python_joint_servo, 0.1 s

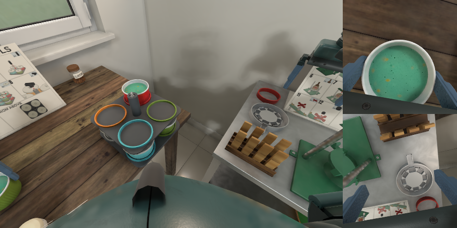R joints 98 83 -77 107 -83 110 -109, 369 -430 248, 0 0 -100, 70 71 0, 110. L joints 68 95 -89 97 -74 85 -136, 268 495 44, -26 -27 -93, -72 69 0, 104. Torso joints 325. Base. Camera 108 -9 492, 67 -7 -74, -11 -99 0
right.servo_j([1.713, 1.443, -1.347, 1.870, -1.444, 1.916, -1.910])
right.gripper.move(0.110)
left.servo_j([1.190, 1.664, -1.554, 1.690, -1.296, 1.480, -2.373])
left.gripper.move(0.104)
torso.move(0.325)
base.move(0.000, 0.000, 0.000)

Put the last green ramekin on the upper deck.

right.servo_j([1.712, 1.445, -1.347, 1.870, -1.444, 1.915, -1.912])
left.servo_j([1.207, 1.675, -1.523, 1.720, -1.292, 1.516, -2.333])
left.gripper.move(0.097)
